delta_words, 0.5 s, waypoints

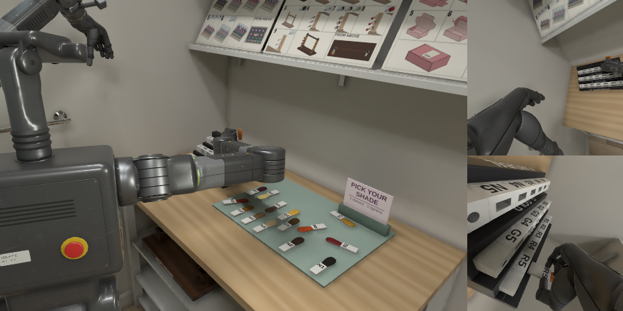R 46 498 1311, 74 22 64, -65 -2 76, 10, tips 17 30 106, 18 65 108, 6 45 63, -10 43 56, -22 42 51. L -422 142 1094, 1 100 8, -20 8 -98, 96, tips 15 12 123, 21 -106 124, 4 -106 125, -13 -107 122, -28 -104 102. Base. Camera 650, 1 39 92, 100 -3 0

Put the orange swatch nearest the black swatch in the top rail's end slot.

R left 1 down 11 near 1 close 10t500507497i501492497m500499500r500500500l501499501 L right 0 B500500500
